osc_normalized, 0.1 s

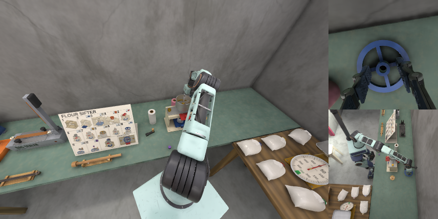R 541 -491 35, 15 -3 -99, -23 -97 0, 52. Base. Camera -12 93 727, 59 -36 -73, -52 -85 0

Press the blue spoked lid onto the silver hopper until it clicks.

[0.000, 0.000, 0.000, 0.000, 0.000, 0.000, 0.82, 0.000, 0.000, 0.000]
